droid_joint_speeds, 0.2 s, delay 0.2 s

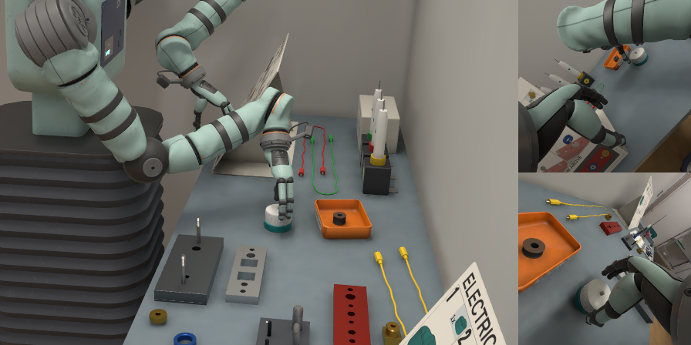R joints 31 -9 -18 85 37 -165 168, 459 -130 50, 0 0 -100, 16 -99 0, 69, tips 6 -2 103, 19 78 105, 4 83 106. L joints 108 29 -118 144 65 -96 173, 293 60 135, 0 0 -100, -99 14 0, 60, tips 13 -3 105, 18 -76 106, 4 -75 105. Torso joints 291. Base. Camera 466 -1408 672, -4 92 -40, 100 6 3

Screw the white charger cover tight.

[-0.24, 0.04, 0.23, 1.01, -0.26, 0.00, -1.29, 0.00, 0.000, 0.000, 0.000, -0.004, 0.011, -0.006, 0.002, 0.001, 0.005, 0.00, 0.00, 0.00, 0.00, 0.00, 0.00, 0.00, 0.25, 0.000, 0.000, 0.000, 0.000, 0.000, 0.000, 0.000, 0.000, 0.000, 0.000, 0.000, 0.000, 0.00]
